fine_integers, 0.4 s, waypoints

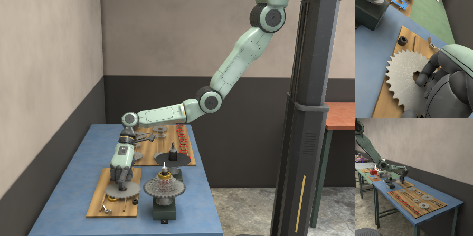R 610 278 13, 1 4 -100, 7 100 4, 28, tips 22 24 130, 22 89 131, 8 52 90, -14 48 80. Base. Camera 298 1452 678, 9 -95 -30, -99 -10 2
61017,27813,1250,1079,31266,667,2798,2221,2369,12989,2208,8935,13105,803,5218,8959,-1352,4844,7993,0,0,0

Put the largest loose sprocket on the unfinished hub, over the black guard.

61004,27803,1273,1083,31263,693,2584,2140,2550,13107,2175,8630,13101,803,5220,8547,-1353,4845,7580,2,0,0
